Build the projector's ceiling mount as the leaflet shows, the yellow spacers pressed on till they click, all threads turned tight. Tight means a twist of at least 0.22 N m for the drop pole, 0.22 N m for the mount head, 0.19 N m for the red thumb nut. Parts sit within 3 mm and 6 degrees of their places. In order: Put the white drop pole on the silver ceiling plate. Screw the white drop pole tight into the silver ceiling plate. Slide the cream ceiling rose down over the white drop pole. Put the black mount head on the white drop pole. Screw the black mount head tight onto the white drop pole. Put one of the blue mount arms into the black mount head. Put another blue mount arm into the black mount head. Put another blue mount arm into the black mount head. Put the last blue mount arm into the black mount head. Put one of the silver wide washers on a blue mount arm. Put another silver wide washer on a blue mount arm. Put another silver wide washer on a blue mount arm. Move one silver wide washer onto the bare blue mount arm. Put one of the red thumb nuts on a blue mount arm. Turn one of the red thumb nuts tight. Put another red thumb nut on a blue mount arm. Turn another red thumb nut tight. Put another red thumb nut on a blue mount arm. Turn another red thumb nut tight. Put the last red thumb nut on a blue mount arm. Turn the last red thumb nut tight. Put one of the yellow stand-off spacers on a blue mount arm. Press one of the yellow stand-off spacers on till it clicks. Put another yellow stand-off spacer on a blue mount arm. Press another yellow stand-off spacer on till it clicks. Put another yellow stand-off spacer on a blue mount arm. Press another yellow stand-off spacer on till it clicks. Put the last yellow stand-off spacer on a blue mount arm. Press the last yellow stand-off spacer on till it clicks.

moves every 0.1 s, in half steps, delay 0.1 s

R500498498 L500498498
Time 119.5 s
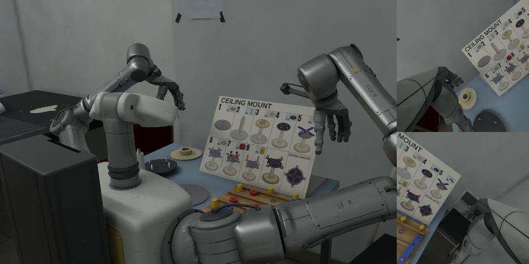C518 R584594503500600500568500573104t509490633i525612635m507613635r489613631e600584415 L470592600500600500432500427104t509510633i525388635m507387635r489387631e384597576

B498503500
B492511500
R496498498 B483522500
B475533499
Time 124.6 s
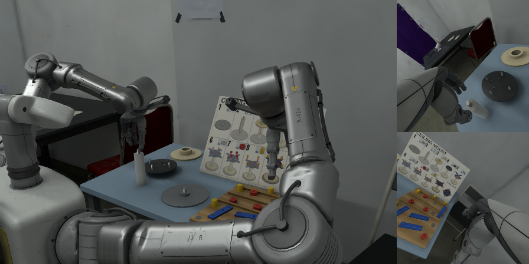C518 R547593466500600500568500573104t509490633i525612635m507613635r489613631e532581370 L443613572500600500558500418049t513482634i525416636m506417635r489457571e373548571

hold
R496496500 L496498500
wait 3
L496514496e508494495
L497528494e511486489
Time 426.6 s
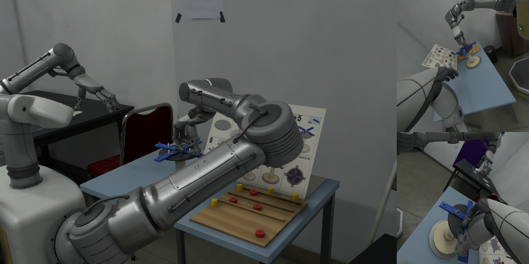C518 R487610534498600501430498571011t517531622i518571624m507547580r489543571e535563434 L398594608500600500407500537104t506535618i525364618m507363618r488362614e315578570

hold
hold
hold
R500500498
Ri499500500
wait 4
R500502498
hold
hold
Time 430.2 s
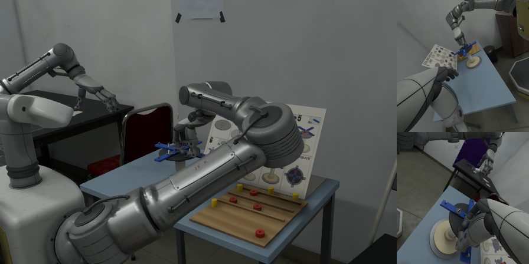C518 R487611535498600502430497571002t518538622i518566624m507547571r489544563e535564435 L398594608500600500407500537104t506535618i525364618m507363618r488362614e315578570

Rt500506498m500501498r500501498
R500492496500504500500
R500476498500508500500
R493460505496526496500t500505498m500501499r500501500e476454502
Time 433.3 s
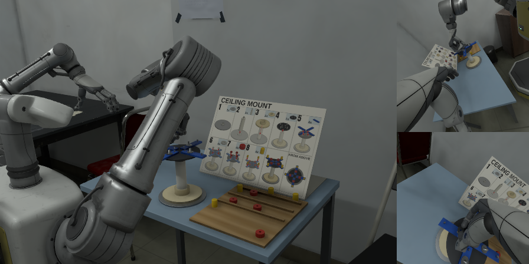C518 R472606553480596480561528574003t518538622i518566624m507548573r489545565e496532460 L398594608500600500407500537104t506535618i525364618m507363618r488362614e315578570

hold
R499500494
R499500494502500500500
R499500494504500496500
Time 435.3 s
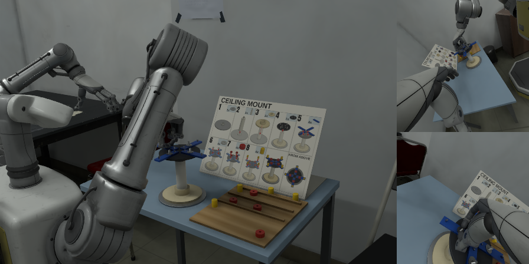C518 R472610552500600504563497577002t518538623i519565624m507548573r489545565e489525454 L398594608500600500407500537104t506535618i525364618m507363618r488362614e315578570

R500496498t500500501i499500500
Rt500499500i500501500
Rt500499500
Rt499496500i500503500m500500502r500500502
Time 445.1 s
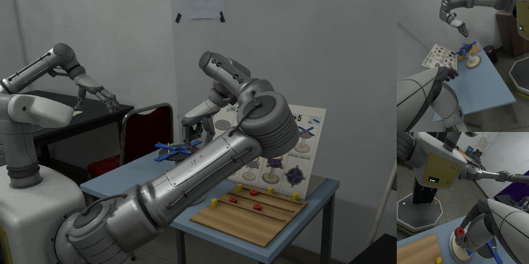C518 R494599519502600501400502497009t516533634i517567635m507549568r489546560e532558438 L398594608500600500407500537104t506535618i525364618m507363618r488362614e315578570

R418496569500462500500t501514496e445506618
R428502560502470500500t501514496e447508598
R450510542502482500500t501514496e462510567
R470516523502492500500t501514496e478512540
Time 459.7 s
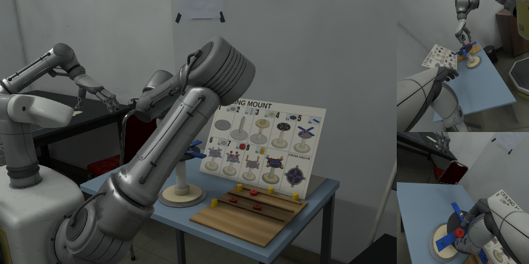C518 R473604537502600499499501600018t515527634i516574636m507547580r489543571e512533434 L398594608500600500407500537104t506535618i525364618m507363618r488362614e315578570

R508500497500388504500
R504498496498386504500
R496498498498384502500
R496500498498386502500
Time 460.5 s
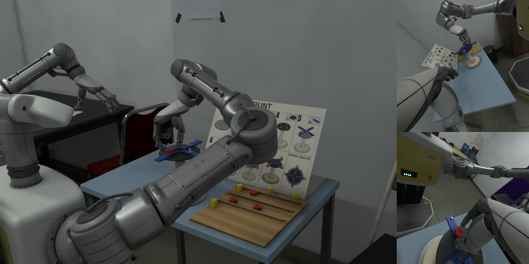C518 R474604537500600501400501495017t515527634i517574636m507547580r489543571e528573463 L398594608500600500407500537104t506535618i525364618m507363618r488362614e315577570

R498504496498446500500t501505500i500493500
R500500496498478500500t501504500i500498499
Rt500502500i501495499
Rt501507498i502489497m500500498r500500498
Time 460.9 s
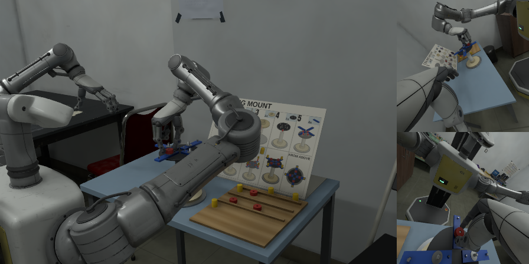C518 R473605537500600501411500455011t515532635i516570636m507547580r489543571e522576473 L398594608500600500407500537104t506535618i525364618m507363618r488362614e315578570

Rt501513496i503483495m500500496r500500497
R500500496t501515495i503481494r500500497
Rt501514495i503482494m500500497r500500497
R500500496500524500500t501514496m500500497r500500497
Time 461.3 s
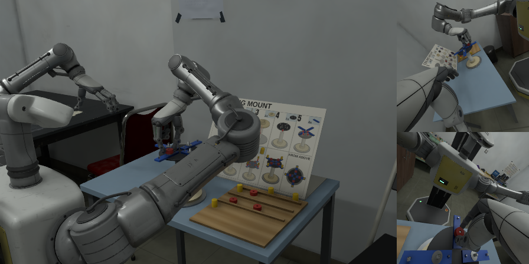C518 R473605537500600500411500455009t516533634i517568636m507547576r489543568e522576473 L398594608500600500407500537104t506535618i525364618m507363618r488362614e315578570

R502498496500554500500t501514496m500500497r500500497
R503498494500582500500t501515496i502484495m500500497r500500497e540478433
R503498494500602500500t501515496m500500497r500501497
R503498494502612500500t501515496m500500497r500501497e537452399
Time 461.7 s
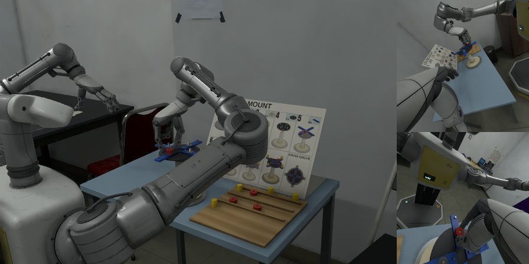C518 R473605537500600500401500487009t516532634i517567636m507548573r489544565e527574465 L398594608500600499407500537104t506535618i525364618m507363618r488362614e315578570

R503500494502614500500t501515496m500500497
R501498494502616500500t501514496m500500497r500501498
R500498496502616502500t501514496m500501498e483412414
R498498496504612502500t501514496r500501499
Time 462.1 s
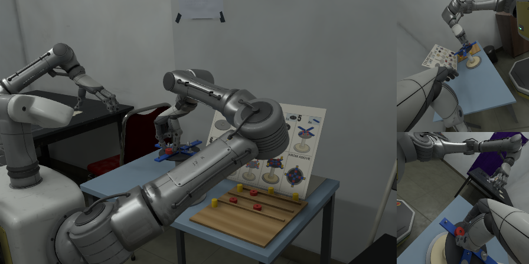C518 R473605537501600499428502569009t516533634i516568636m507548569r489545561e530557441 L398594608500600499407500537104t506535618i525364618m507363618r488362614e315578570

R499498494504610500500t501514496r500501499
R497498494502610500500t501515496
R496498496502614500500t501514496
R498498496502614498500t501514496e423430531
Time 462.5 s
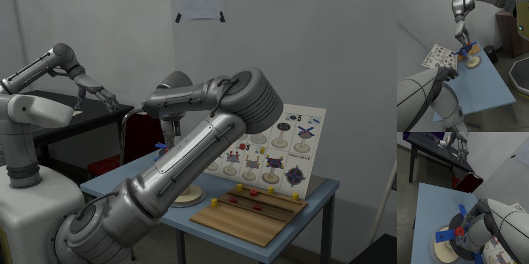C518 R474605537500600499488501599009t516533634i516568636m507549568r489546560e522544436 L398594608500600499407500537104t506535618i525364618m507363618r488362614e315578570

R496498498502614498500t501515496
R496498498502614498500t501515496e398438563
R498498498500616498500t501515496
R498498498500616498500t501515496e383458576
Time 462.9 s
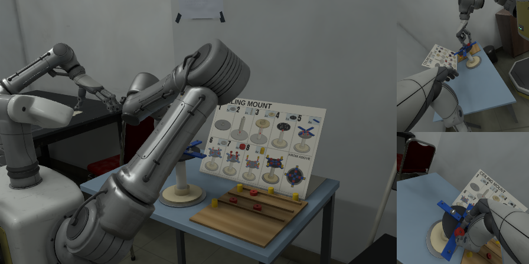C518 R473605537499600500564501577010t516532634i516567636m507549568r489546560e506531444 L398594608500600500407500537104t506535618i525364618m507363618r488362614e315578570

R498498498500616498500t501515496
R498498498500614496500t501515495
R498498500498614498500t501515495e403502580
R498498500498616498500t501516495
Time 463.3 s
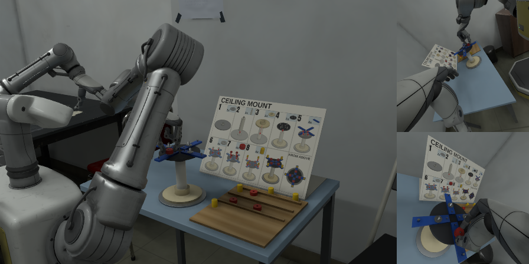C518 R473605537499600500600501506010t516532634i516567636m507549568r489546560e484525458 L398594608500600500407500537104t506535618i525364618m507363618r488362614e315578570

R498498500500616498500t501516495
R500498498500604498500t501515496e430526562
R500498500500586500500t501514496i503486495e439522549
R500496500500556500500t500506498i501494498
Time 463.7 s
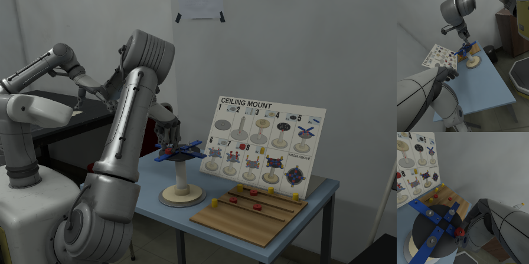C518 R473605537500600500575500434010t516532634i516567636m507549568r489546560e469528471 L398594608500600500407500537104t506535618i525364618m507363618r488362614e315578570

R500494498500526500500t500499500i499500500
hold
R498494498i500500499
R498494498500480500500t500499500i500500499
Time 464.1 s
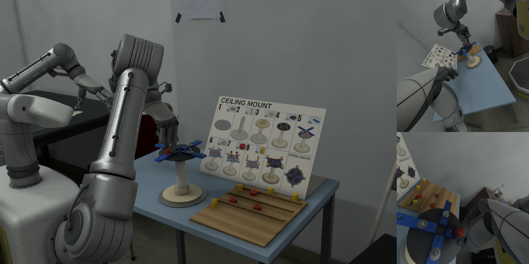C518 R473605537500600500556500417012t515531634i516569636m507549568r489546560e465529474 L398594608500600500407500537104t506535618i525364618m507363618r488362614e315578570

R500494498500450500500t500498500i500502500
R500494496500420500500t499495500i500505500m500499502r500499502
R500496496500400500500t499496500i500506500m500501504r500499505e533470447
R500498496500390500500t500498500i500503500m499499507r500499506
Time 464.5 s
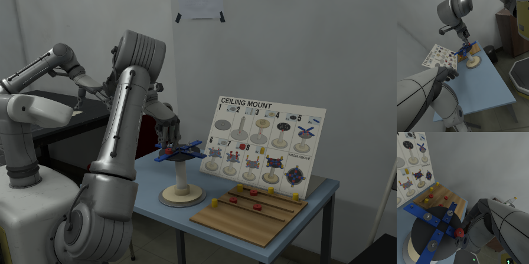C518 R473604537500600500579500439015t515529634i516572636m507548569r489546561e468526470 L398594608500600499407500537104t506535618i525364618m507363618r488362614e315578570

R500498496502388500500m499500506r500499506
R500498496502386500500i500499500r500499505
R500500496502386500500m500500502r500499504e597502426
R500500496502386502500m500500502r500499503
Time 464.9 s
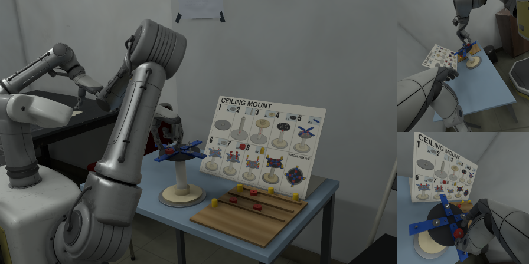C518 R473604537500600499599500514019t515527634i516575636m507548576r489544568e481522456 L398594608500600499407500537104t506535618i525364618m507363618r488362614e315578570

R500500496502388502500m500500502e615534430
R502500496502388502500i500499500m500500502
R500500496500386502500m500500502e610560441
R502500496500386502500m500500502
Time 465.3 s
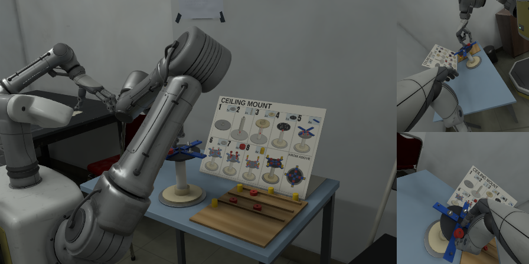C518 R473604537501600499550500586018t515527634i516575636m507547578r489543571e508531439 L398594608500600500407500537104t506535618i525364618m507363618r488362614e315578570

R502498496502386504500
R502498498502388504500e585586491
R504498500502392504500m500500501e577598517
R504500500500392502500
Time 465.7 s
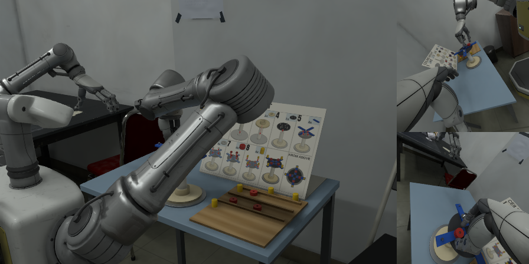C518 R473604537501600499482501598018t515527634i516575636m507547579r489543571e521542435 L398594608500600500407500537104t506535618i525364618m507363618r488362614e315578570

R502500498498390502500
R498500498498386504500
R498500498498384504500e505588601
R500502498498384502500
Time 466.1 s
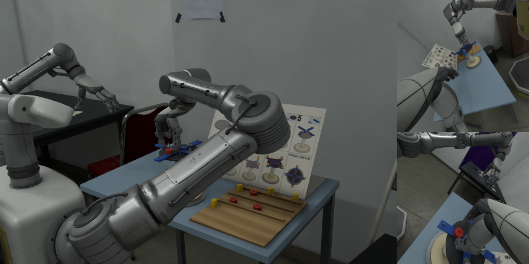C518 R474604537502600501418501557018t515527634i516575636m507547580r489543571e531562446 L398594608500600500407500537104t506535618i525364618m507363618r488362614e315578570

R498502496498386502500t500499501i500499500e464554613
R498504496496396502500t501502501i500496500
R498504498496410500500t501504500i500494500
R498506498496438500500t501506500i500494500
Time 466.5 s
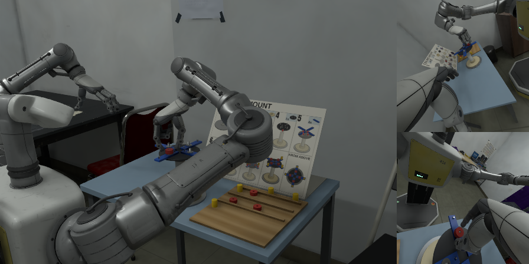C518 R474604537500600501402500482018t515527635i517573636m507547580r489543571e526573466 L398594608500600500407500537104t506535618i525364618m507363618r488362614e315578570

Rt501505500i500494500
R500500496498494500500t501504500i500500499
Rt500500499i500498499
Rt500506498i501491498m500500499r500500499
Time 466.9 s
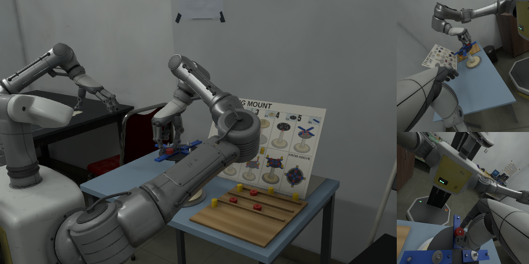C518 R473605537500600500410500456010t516532635i516569636m507547580r489543571e522576473 L398594608500600500407500537104t506535618i525364618m507363618r488362614e315578570

Rt501512497i502484496m500500496r500500497
R500498496t501516496i503482495
R500498496500518500500t501515496m500500497r500500497e507492487
R502500496500546500500t501515495m500500497r500500497
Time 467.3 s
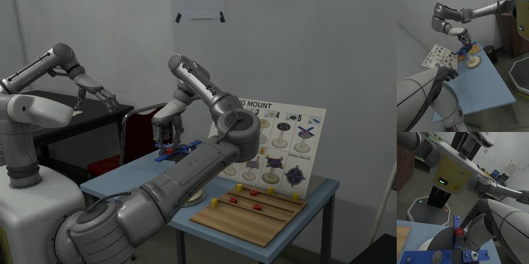C518 R473605537500600500410500456008t516534634i516568636m507548577r489543569e522576474 L398594608500600500407500537104t506535618i525364618m507363618r488362614e315578570

R502500496500576500500t501515495m500500497r500500497e540482433
R502500496502600500500t501515495m500500497r500500497
R503498494502610500500t501515495m500500497r500501497e539456401
R503498494502614500500t501515496m500500497r500501497
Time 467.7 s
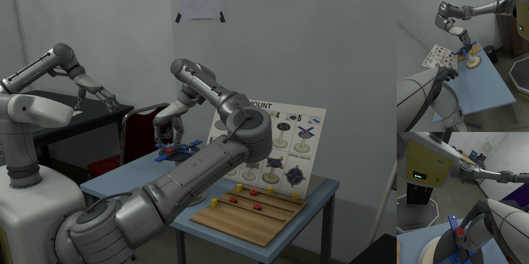C518 R473605537501600499400501502008t516534634i517568636m507548574r489543565e528572461 L398594608500600499407500537104t506535618i525364618m507363618r488362614e315577570

R500500496502616500500t501514496m500500497e507426400
R500498496504616500500t501514496i502483494m500500497r500501498
R501498494504612500500t501515495m500501497e464404429
R501500494504610500500t501515495r500501499
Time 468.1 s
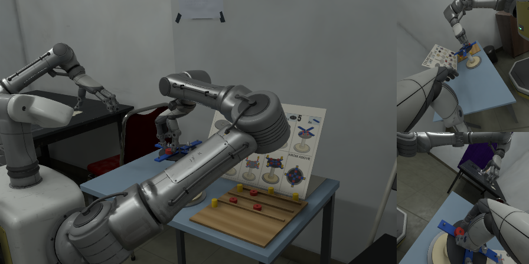C518 R474605537501600499433502574008t516534634i517567636m507548570r489545562e530557442 L398594608500600500407500537104t506535618i525364618m507363618r488362614e315577570

R499498494502610500500t501515496r500502499
R499498494502612500500t501515496e434424502
R498498496502614500500t501514496
R498498496502614498500t501514496e412434544
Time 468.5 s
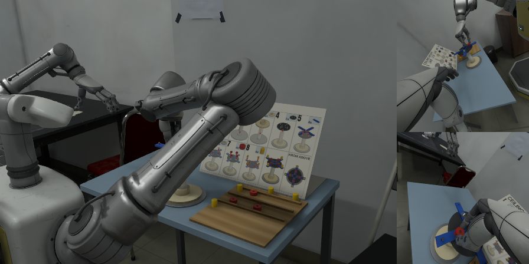C518 R474605537500600498505502600008t516534634i516568636m507549568r489547560e518539436 L398594608500600499407500537104t506535618i525364618m507363618r488362614e315578570

R498498496502614496500t501515496
R498498498502614496500t501515496e388444568
R498498498500614498500t501515496
R498498498500616498500t502515495
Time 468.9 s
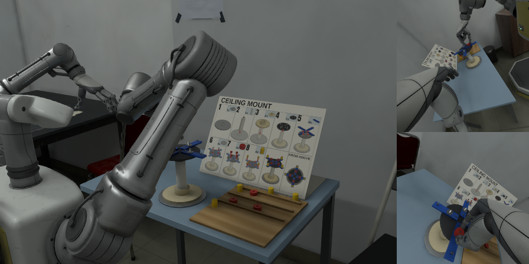C518 R473605537499600500576501566009t516533634i516567635m507549568r489547560e500527446 L398594608500600500407500537104t506535618i525364618m507363618r488362614e315578570

R498498498498616498500t502516495e391488581
R498498498498616498500t502516495
R498498498498614498500t502515495
R498498498498614498500t502516495
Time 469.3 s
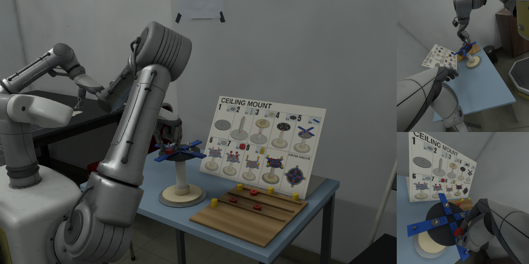C518 R473605537499600500599501489009t516533634i517567635m507549568r489547560e479523460 L398594608500600500407500537104t506535618i525364618m507363618r488362614e315578570

R498498498498606498500t502516495
R498498500498590498500t502516495e459532557
R500496498498562498500t500508498i501492498
R500494498500532498500t500499500i500499500
